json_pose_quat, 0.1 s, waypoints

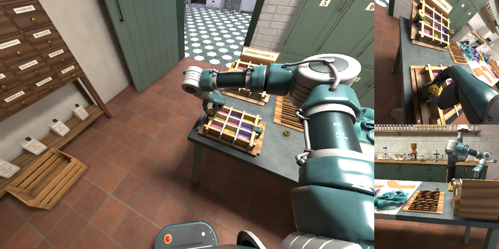R 577 -171 90, -1 -1 -100, 29 -96 1, 25, tips 16 26 125, 23 66 125, 6 65 126, -10 43 56, -22 42 51. Base. Camera 130 -10 556, 62 -6 -78, -10 -99 0
{"arm": {"position": [0.577, -0.171, 0.090], "rotation": [0.004, 0.989, 0.148, -0.007], "gripper": 0.025, "thumb": [0.016, 0.026, 0.125], "index": [0.023, 0.066, 0.125], "middle": [0.006, 0.065, 0.126], "ring": [-0.010, 0.043, 0.056], "little": [-0.022, 0.042, 0.051]}, "base": [0.000, 0.000, 0.000]}

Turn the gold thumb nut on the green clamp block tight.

{"arm": {"rotation": [0.004, 0.979, 0.202, -0.007], "gripper": 0.026, "thumb": [0.016, 0.025, 0.125], "index": [0.024, 0.068, 0.125], "middle": [0.006, 0.067, 0.126], "little": [-0.021, 0.041, 0.052]}, "base": [0.000, -0.001, 0.000]}
